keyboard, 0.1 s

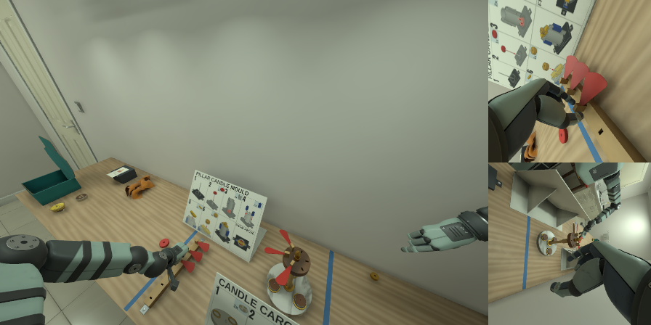R 466 425 261, -8 93 36, -98 -1 -20, 33, tips 13 7 104, 13 71 105, 5 36 62, -9 34 55. L -269 700 380, -29 94 17, -49 1 -87, 9, tips 13 -23 104, 13 -54 105, 5 -36 62, -8 -34 55. Base. Camera 747, 0 51 86, 100 0 0

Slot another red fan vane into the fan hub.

L> x5 thumb 0 -2 0 index 0 2 0
